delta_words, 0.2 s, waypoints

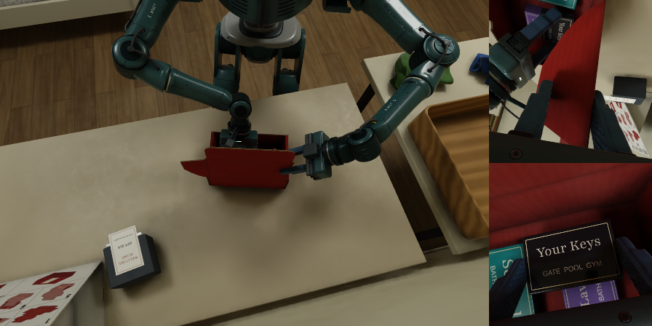R -8 854 343, -3 86 -52, -100 0 4, 89. L 120 710 293, -76 64 5, -5 1 -100, 37. Base. Camera 896, 1 92 38, 100 -1 0

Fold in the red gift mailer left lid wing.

R left 1 down 7 away 2 tipaway 1 open 15 L left 8 up 3 near 10 tipleft 4 close 28 B500500500
